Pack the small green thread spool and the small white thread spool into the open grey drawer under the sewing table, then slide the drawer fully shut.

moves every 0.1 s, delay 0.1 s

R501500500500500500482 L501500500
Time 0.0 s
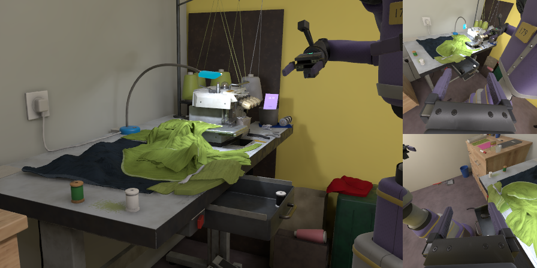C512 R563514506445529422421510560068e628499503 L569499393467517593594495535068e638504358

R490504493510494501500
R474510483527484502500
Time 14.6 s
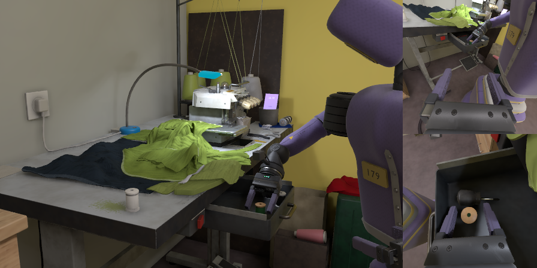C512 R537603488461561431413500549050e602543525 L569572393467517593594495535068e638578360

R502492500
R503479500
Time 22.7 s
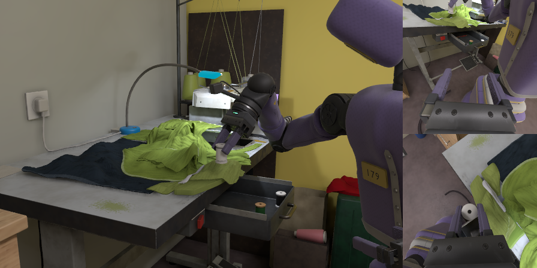C512 R512556468447575461441501581026e560562517 L569572393467517593594495535068e638578360

R543498534502490499500e534512503
R541499535501489499500e536508503
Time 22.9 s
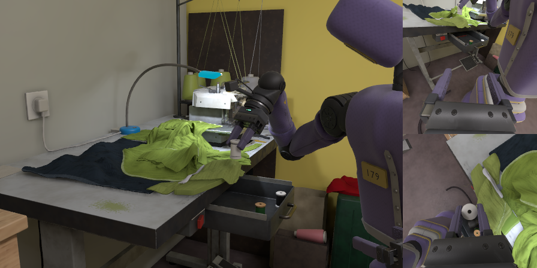C512 R521556475449575457435500576026e567567517 L569572393467517593594495535068e638578360

R538501538501488498500e537504502
R534507539501489498500e540502500
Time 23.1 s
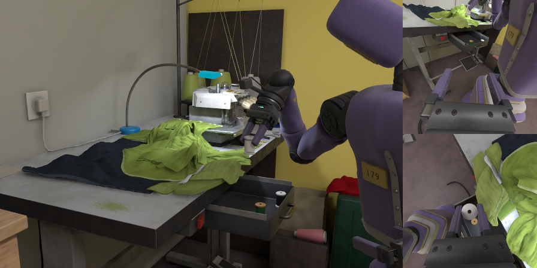C512 R530556483453575453429500571026e575570517 L569572393467517593594495535068e638578360

R531516538501490499500e547500497
R525528532501492499500e549501492
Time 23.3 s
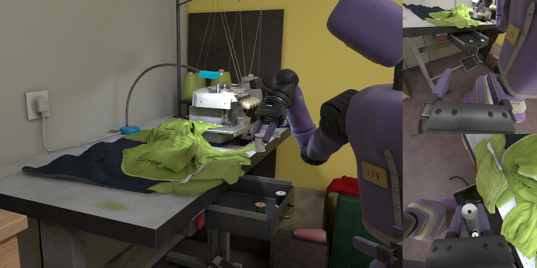C512 R538557492458576450424500565026e584570517 L569572393467517593594495535068e638578360

R516540524501495499500e546502486
R508548515e540501483
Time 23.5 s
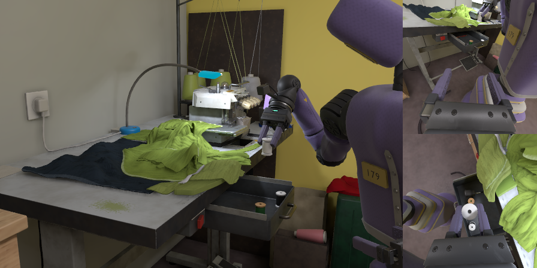C512 R543563499461576447420500560026e595571515 L569572393467517593594495535068e638578360

R503551508e534499484
R500551504e528495488
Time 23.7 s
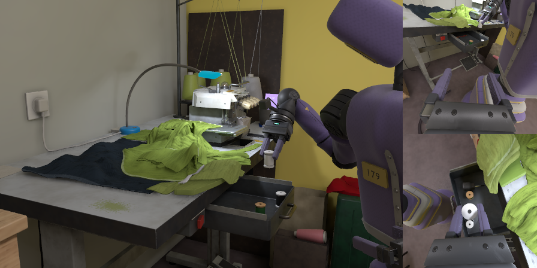C512 R545574502463576447418501558026e604571512 L569572393467517593594495535068e638578360

R499551502e518498490
R499545502
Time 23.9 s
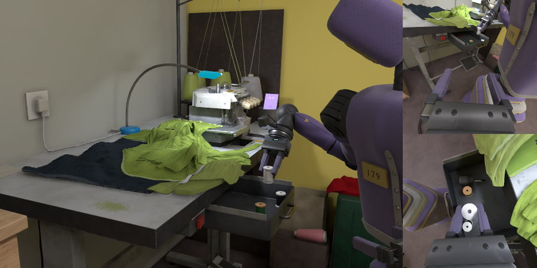C512 R544585503463576447418501558026e610571509 L569572393467517593594495535068e638578360

R500535501
R500524501
